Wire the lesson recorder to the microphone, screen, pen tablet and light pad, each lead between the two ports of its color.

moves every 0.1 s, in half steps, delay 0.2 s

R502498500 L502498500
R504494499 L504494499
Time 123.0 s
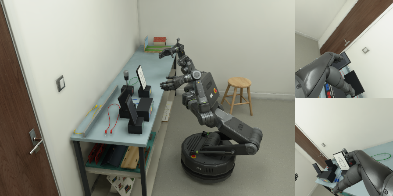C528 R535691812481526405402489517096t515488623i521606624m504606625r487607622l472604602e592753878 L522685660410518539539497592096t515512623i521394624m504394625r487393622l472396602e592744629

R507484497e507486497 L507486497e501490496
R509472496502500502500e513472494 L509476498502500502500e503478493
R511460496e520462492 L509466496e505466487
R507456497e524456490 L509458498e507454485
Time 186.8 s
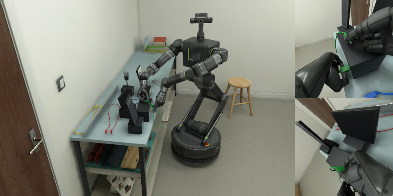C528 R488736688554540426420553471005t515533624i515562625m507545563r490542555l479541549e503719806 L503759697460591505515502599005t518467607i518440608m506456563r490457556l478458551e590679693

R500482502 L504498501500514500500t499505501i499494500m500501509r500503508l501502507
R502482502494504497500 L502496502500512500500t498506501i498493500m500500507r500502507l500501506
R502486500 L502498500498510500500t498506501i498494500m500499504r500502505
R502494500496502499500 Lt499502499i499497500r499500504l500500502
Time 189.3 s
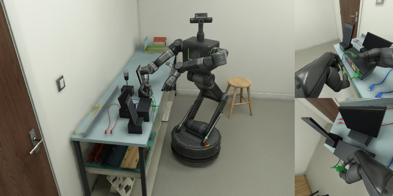C528 R497724689563534430431565469005t515533624i515562625m507545563r490542556l478542551e502715804 L521717695449584517536502593013t518473607i517433608m506457574r490460567l479461560e622654678

R527488509505492485500 L529430485509526528500e598508488
R525490509505492485500 L525440485507526528500
R523490509505492485500 L521450484507526526500
R522492510507492485500 L518456483507528526500
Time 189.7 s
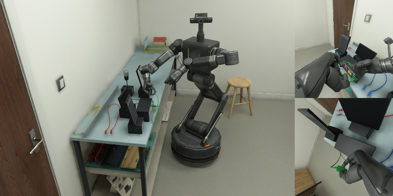C528 R504721691571529436441575468005t515533624i515562625m507545563r490542556l478542551e502715803 L528699693438571533552506585013t518473607i517433608m506457574r490460567l479461560e647653675

R522492510507492485500 L516464483507528526500
R520492510505494485500 L513470484505528525500
R520492510505494485500 L511476484505530525500
R520494510505494485500 L507480483503530525500
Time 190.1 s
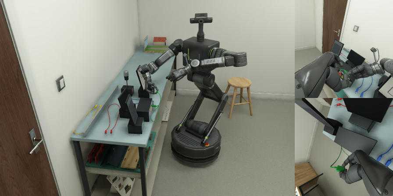C528 R509720692577524441451582469005t515533624i515562625m507545563r490542556l478542551e503715801 L532691690434558548566513574013t518473607i517433608m506457574r490460567l479461560e657655675

R520494510505492485500 L505480483501530525500e482456511
R518496510505492485500 L505486483501530525500e479484502
R518494510505492485500 L507494485500532522500e481510494
R520494510505494485500 L507500487498532522500e476526489
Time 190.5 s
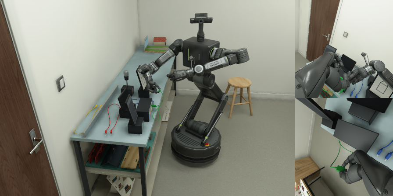C528 R513719694582517445462588471005t515533624i515562625m507545563r490542556l478542551e503715800 L534686686437545563576525560013t518473607i517433608m506457574r490460567l479461560e655648677

R520494510505494485500 L504500489496532522500e468532488
R520496510507494485500 L504502489494532521500
R518496510507494483500 L503506493490530520500
R517496509505494485500 L503508494486528522500
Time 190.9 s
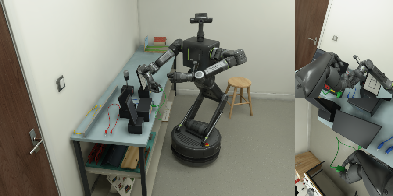C528 R517718696586510450473592473005t515533624i515562625m507545563r490542556l478542551e504715799 L535686683446538575583538541013t518473607i517433608m506457574r490460567l479461560e649653675

R518496512505492485500 L504510499482526521500
R518494512505492485500 L506510503479522522500
R518496512505494485500 L504510509477518524500
R518496510505494485500 L508510514473512523500
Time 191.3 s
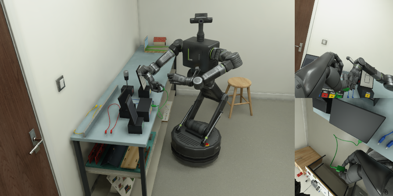C528 R521717697589503454485596476005t515533624i515562625m507545563r490542556l478542551e505716798 L536689681455539580582554519013t518473607i517433608m506457574r490460567l479461560e642658673

R518496510505494483500 L508510520471504523500
R518496510505494483500 L512508525471498525500
R518498510507494485500 L513510527473494525500
R517498509507494485500e503500496 L515510529475488526500
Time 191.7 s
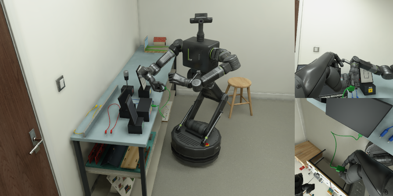C528 R525716699590494458497598480005t515533624i515562625m507545563r490542556l478542551e507717797 L538692684454547575573569502013t518473607i517433608m506457574r490460567l479461560e644661673

R517498509505494485500 L515512529477484526500
R517498509505494485500 L515516529481482527500
R517498507505494485500 L515520527482482527500
R515498505505494485500 L517528526484480528500e540546502
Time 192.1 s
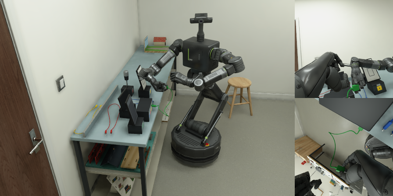C528 R528716701591486461508598484005t515533624i515562625m507545563r490542556l478542551e508718796 L540694689439549562559580495013t518473607i517433608m506457574r490460567l479461560e653667673

R515498505507494483500 L518534524484478528500e532552504
R513498505507494483500 L519546520486476528500e529558506
R513494505505494485500e503494494 L520554514488478528500
R511500504504496489500e496496497 L517558509491482523500
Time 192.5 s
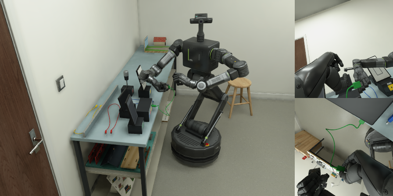C528 R531716701590478464520597490005t515533624i515562625m507545563r490542556l478542551e510718794 L543700693422542546544590493013t518473607i517433608m506457574r490460567l479461560e661677674

R506496503504498491500e494492499 L511544504495486517500
L506526503498492512500
L503512505
R502496502
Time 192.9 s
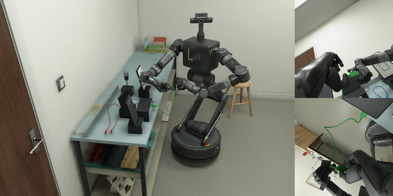C528 R533715702589472465528596494005t515533624i515562625m507545563r490542556l478542551e509718794 L545711693411532534531595493013t518473607i517433608m506457574r490460567l479461560e662686675

hold
hold
hold
hold
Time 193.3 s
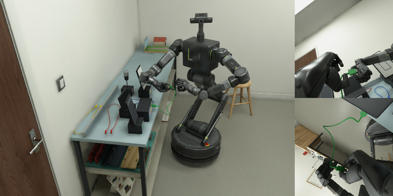C528 R533715702589472465528596494005t515533624i515562625m507545563r490542556l478542551e509718794 L546711693411530533529595493013t518473607i517433608m506457574r490460567l479461560e662686675

R499498504
L497498504
hold
R499498504
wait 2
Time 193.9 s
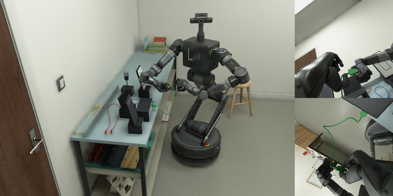C528 R533715702589472465528596494005t515533624i515562625m507545563r490542556l478542551e509718794 L545711693411530534530595493013t518473607i517433608m506457574r490460567l479461560e662686675

L487500506498508498500t499504500i499497500
L470502508499514496500
L459504510499518496500
L461506511499516496500i500499500
L465508514498510498500
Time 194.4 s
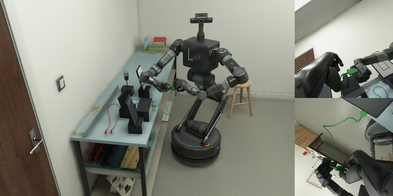C528 R533715702589472465528596494005t515533624i515562625m507545563r490542556l478542551e509718794 L541712694414532539531595491017t517476607i517430608m506456574r490460567l479461560e655686673

L470508517500504500500
L476506518
L481504513
L488502510
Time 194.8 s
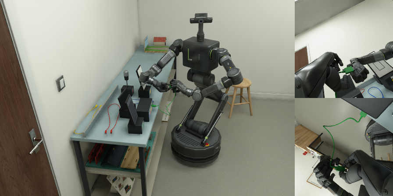C528 R533715702589472465528596494005t515533624i515562625m507545563r490542556l478542551e509718794 L534714697417533545531594488018t517477607i517430608m506456574r490460567l479461560e648688673

L493502507
hold
Lr499500500
hold
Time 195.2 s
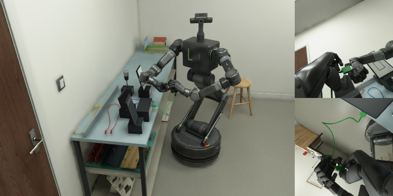C528 R533715702589472465528596494005t516533624i515562625m507545563r490542556l478542551e509718794 L532715698417533544531594488018t517477607i517430608m506456574r490460566l479461560e646688673

Lr499499499
hold
L499498504t501495500i501505500
Rt501528488r500501499 Lr501500500
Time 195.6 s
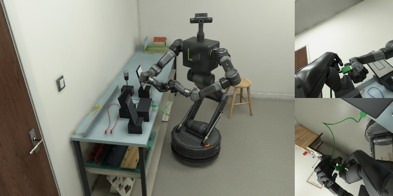C528 R533715702589472465528596494005t516533624i515562625m507545563r490542556l478542551e509718794 L532715698417533544531594488018t517477607i517430608m506456574r490460566l479461560e646688673

Li500505500
Li500505500
Lt499503500i500505500
Li501505500
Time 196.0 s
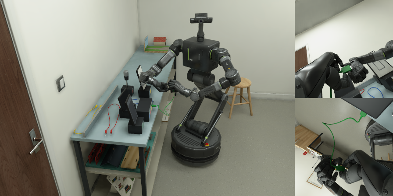C528 R533715702589472465528596494005t515533624i515562625m507545563r490543556l478542551e509718794 L532715698417533544531594488011t518472607i517435608m506456574r490459566l479461560e646688673

Li501505500
Li501505500
Lt500497499i500503499
Lt501488496i501510494m500500498r500500498l500500498
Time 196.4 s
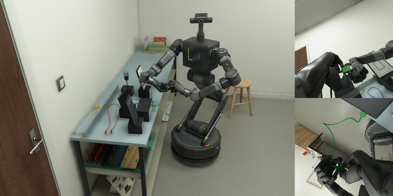C528 R533715702589472465528596494005t515533624i515562625m507545563r490543556l478542550e509718794 L532715698417533544531594488012t517475607i518440608m506456574r490459566l479461560e646688673

Lt503479491i504517488m500500497r500500497
Lt503474486i505523483m500500497l501500497
Lm500500497r500500497
Lt503475486m500500497r500500497l501499498
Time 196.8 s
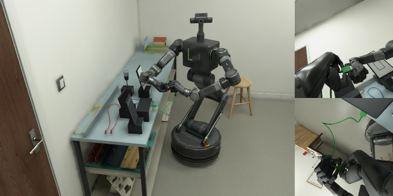C528 R533715702589472465528596494005t515533624i515562625m507545563r490543556l478542551e509718794 L532715698417533544531594488007t517471606i518442607m506456573r490459564l478461558e646688673

Li505524484m500500497l500500498
Lt503475485m500500497r499500497l500500498
hold
Rt502522492i504478492 Lt504475484i506526482m500500497r500499497l500499498
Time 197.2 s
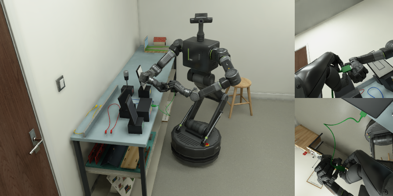C528 R533715702589472465528596494005t515533624i515562625m507545563r490543556l478542551e509718794 L532715698417533544531594488005t517469607i519441608m506455571r491459561l479460555e646688673

Rt500508498i501492498
Rt500499500i500501500
Rt500499500 L499498504m500500497r500499498l500499498
Rt500499500i500502500
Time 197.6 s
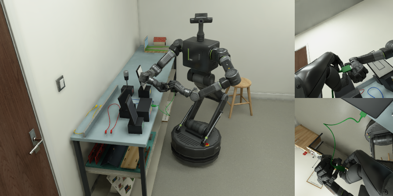C528 R533715702589472465528596494006t515533624i516562625m507545563r490543556l478542550e509718794 L532715698417533544531594488006t517469607i518441608m506454569r490459558l479460553e646688673

Rt500498500i500502500
Rt500494500i500505500m500499502r500499501l500499501 Lm500500497r499499499
Rt500493500m500501504r500499502l501497503
Rt501496500m500498507r500498506l500499504
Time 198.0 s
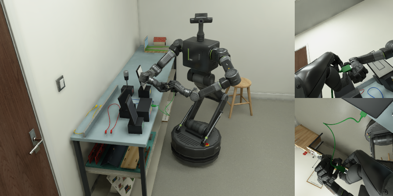C528 R533715702589471465528596494010t515529624i515565625m507545563r490543556l478542551e509718794 L532715698417533544531594488006t518469607i518441608m506454566r490458556l478459551e646688673

Rm500498508r500499504l500499503 Lm500501498
Rm499499506r500497504l500500506
Rm500500503r500498503
Rm500501502r500499503
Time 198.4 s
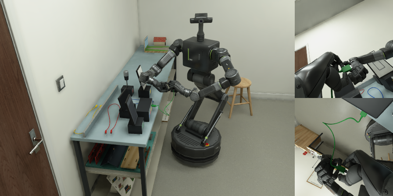C528 R533715702589471465528596494016t515524624i515569625m507543571r490541561l478540555e509718794 L532715698417533544531594488005t518468607i518441608m506455563r490457556l478458551e646688673

hold
Rr500500502
Rr500500502
Rr500501501 L506496501
Rr500501501 L515492497
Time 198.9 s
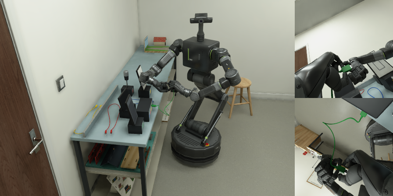C528 R533715702589471465528596494017t515524624i515569625m507544574r490539565l478539559e509718794 L532715698417533544531594488005t518468607i518441608m506455563r490457556l478458551e646688673

L531488490
L548482483
R494488501495498505500 L545482486
R479470494489496516500 L525488495
